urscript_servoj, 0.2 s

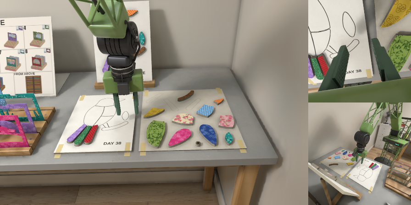R joints -7 49 94 0 37 -17, 920 99 39, 0 0 -100, 41 -91 0, 44. Torso joints 628. Camera 358 -220 503, 77 31 -56, 35 -94 -4
servoj([-0.1152, 0.8590, 1.6405, -0.0054, 0.6425, -0.2985])
rq_move(146)
set_torso([0.628])

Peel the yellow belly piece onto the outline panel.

servoj([-0.1012, 0.8719, 1.6076, -0.0046, 0.6630, -0.1511])
